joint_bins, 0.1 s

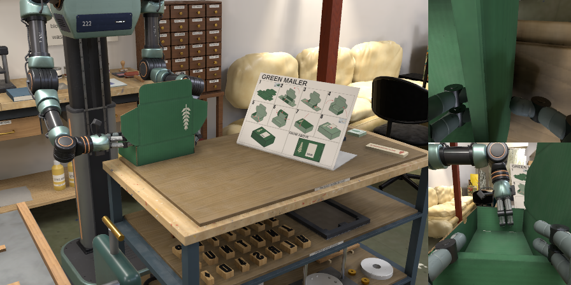R joints 13 7 49 95 -94 -33, 432 -69 100, 0 100 -1, 100 0 9, 80, tips 0 -49 146, 12 48 147, -12 48 146. L joints 1 -5 92 11 -83 -93, 459 142 26, 17 -28 -95, 6 96 -27, 23, tips 0 19 128, 12 -22 129, -12 -20 130. Torso joints 911. Base. Camera 1887 -741 636, -77 55 -33, 58 81 0

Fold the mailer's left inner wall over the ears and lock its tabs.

128 128 128 128 128 128 166 128 128 128 128 128 128 128 128 128 128 128 128 128 128 128 16 128 127 127 128 128 128 128 128 128 128 128 128 128
